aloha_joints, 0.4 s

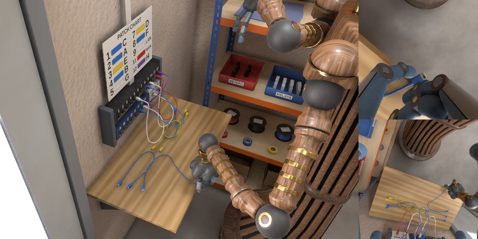R joints -72 103 57 136 -132 -113 -139, 356 -165 592, -19 14 -97, 43 90 5, 195, tips 0 -118 175, 118 0 175, 0 125 171, -125 0 171. L joints 88 50 -124 124 40 -90 46, 421 280 16, -1 0 -100, -100 4 1, 0, tips 0 -21 148, 19 0 179, 0 25 104, -20 0 179. Torso joints 479. Base. Camera 266 1226 1254, 22 -72 -66, -94 -34 5
[1.533, 0.875, -2.157, 2.156, 0.701, -1.579, 0.796, 0.00, 0.000, -0.021, 0.148, 0.019, 0.000, 0.179, 0.000, 0.025, 0.104, -0.020, 0.000, 0.179, -1.255, 1.798, 0.995, 2.371, -2.301, -1.979, -2.419, 1.00, 0.000, -0.118, 0.175, 0.118, 0.000, 0.175, 0.000, 0.125, 0.171, -0.125, 0.000, 0.171, 0.479, 0.000, 0.000, 0.000]

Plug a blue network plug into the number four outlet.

[1.474, 0.863, -2.120, 2.121, 0.732, -1.644, 0.801, 0.00, 0.000, -0.026, 0.140, 0.019, -0.001, 0.179, 0.000, 0.025, 0.111, -0.020, 0.000, 0.179, -1.254, 1.798, 0.997, 2.370, -2.300, -1.979, -2.419, 1.00, 0.000, -0.119, 0.175, 0.118, 0.000, 0.175, 0.000, 0.124, 0.171, -0.125, 0.000, 0.171, 0.479, 0.000, 0.000, 0.000]
